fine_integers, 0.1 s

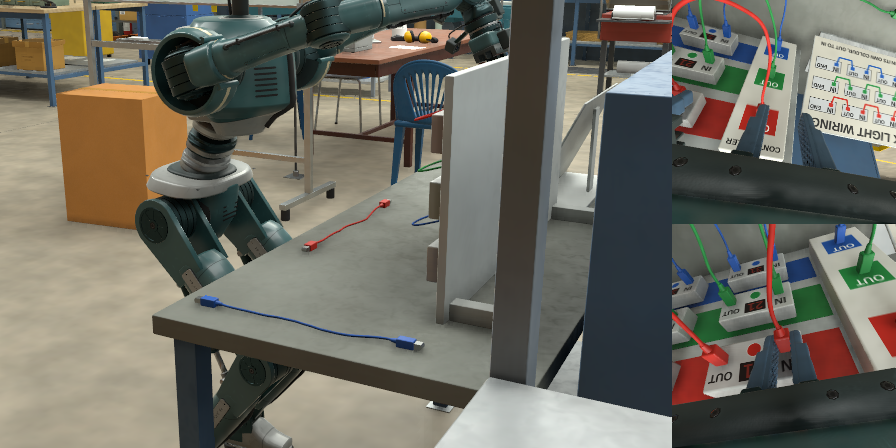R 644 28 300, 46 0 -89, 1 100 0, 15. L 571 188 350, 48 -1 -88, 0 100 -1, 34. Base. Camera 1134 -1694 555, -44 85 -29, 89 46 0
64382,2797,29973,149,26608,-25,1472,57058,18752,34975,8,26435,-88,3374,0,0,0

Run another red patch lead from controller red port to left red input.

65614,2711,29864,166,26444,-1,0,57235,18777,34845,9,26458,-96,3374,0,0,0
